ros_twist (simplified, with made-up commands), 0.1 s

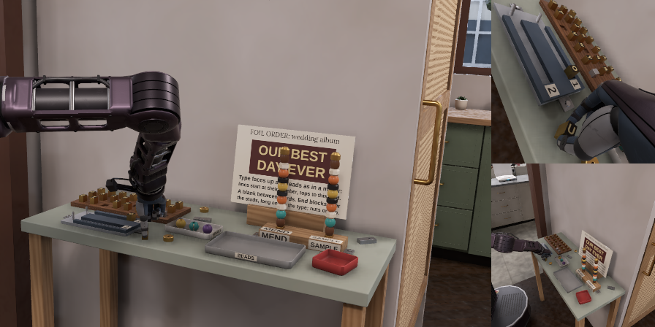R 493 -95 20, 0 0 -100, 64 77 0, 6, tips 13 25 104, 13 50 105, 5 37 59, -9 34 53, -18 33 48. Base. Camera -260 -1119 462, 71 67 -21, 70 -72 5

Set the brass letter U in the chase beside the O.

twist: {linear: {x: 0.000, y: 0.000, z: 0.000}, angular: {x: 0.00, y: 0.00, z: 0.00}}
gripper: {position: 0.000}
thumb: {thumb_x: 0.000, thumb_y: 0.000, thumb_z: 0.000}
index: {index_x: 0.000, index_y: 0.000, index_z: 0.000}
middle: {middle_x: 0.000, middle_y: 0.000, middle_z: 0.000}
ring: {ring_x: 0.000, ring_y: 0.000, ring_z: 0.000}
little: {little_x: 0.000, little_y: 0.000, little_z: 0.000}
cmd_vel: {linear: {x: 0.000, y: 0.000}, angular: {z: 0.00}}
